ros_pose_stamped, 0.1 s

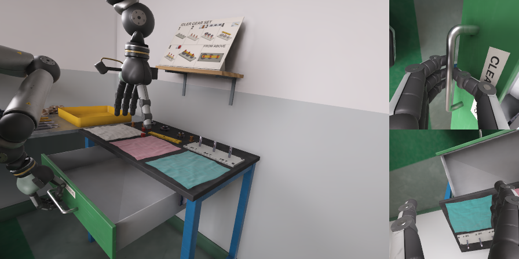R 581 -82 1034, 0 0 -100, 0 100 0, 126, tips 0 -75 145, 23 74 147, 0 74 147, -23 74 147. L 410 137 701, 46 9 -88, 87 17 47, 0, tips 0 2 142, 23 -11 145, 0 -11 145, -23 -10 145. Base. Camera 365 -591 1153, 63 74 -25, 78 -62 11
right_pose: {position: {x: 0.5811, y: -0.0823, z: 1.0336}, orientation: {x: 0.000, y: -1.000, z: 0.001, w: 0.002}}
right_gripper: {position: 0.1261}
right_thumb: {thumb_x: 0.0000, thumb_y: -0.0753, thumb_z: 0.1451}
right_index: {index_x: 0.0230, index_y: 0.0736, index_z: 0.1467}
right_middle: {middle_x: 0.0000, middle_y: 0.0736, middle_z: 0.1467}
right_ring: {ring_x: -0.0230, ring_y: 0.0736, ring_z: 0.1467}
left_pose: {position: {x: 0.4098, y: 0.1370, z: 0.7011}, orientation: {x: 0.616, y: 0.750, z: 0.188, w: 0.153}}
left_gripper: {position: 0.0000}
left_thumb: {thumb_x: 0.0000, thumb_y: 0.0022, thumb_z: 0.1423}
left_index: {index_x: 0.0230, index_y: -0.0107, index_z: 0.1454}
left_middle: {middle_x: 0.0000, middle_y: -0.0105, middle_z: 0.1453}
left_ring: {ring_x: -0.0230, ring_y: -0.0102, ring_z: 0.1453}
base: {forward: 0.0000, left: 0.0000, turn_left: 0.000}

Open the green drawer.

right_pose: {position: {x: 0.5805, y: -0.0823, z: 1.0344}, orientation: {x: 0.000, y: -1.000, z: 0.000, w: 0.001}}
left_pose: {position: {x: 0.4005, y: 0.1348, z: 0.7061}, orientation: {x: 0.617, y: 0.750, z: 0.184, w: 0.152}}
left_thumb: {thumb_x: 0.0000, thumb_y: -0.0184, thumb_z: 0.1283}
left_index: {index_x: 0.0230, index_y: -0.0002, index_z: 0.1400}
left_middle: {middle_x: 0.0000, middle_y: 0.0014, middle_z: 0.1401}
left_ring: {ring_x: -0.0230, ring_y: 0.0018, ring_z: 0.1400}
